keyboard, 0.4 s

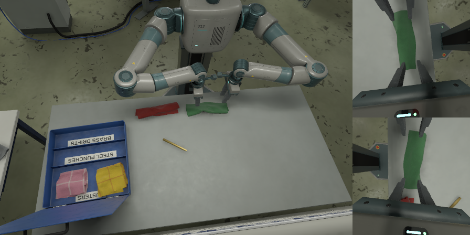R 161 1070 656, 11 99 0, 3 -1 -100, 42. L 317 1069 679, -10 100 -1, -10 1 100, 40. Base. Camera 2045, 3 89 45, 100 -4 0

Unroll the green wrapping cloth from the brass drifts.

R> a1 f1 w5 q2 x3 L> a2 f1 w3
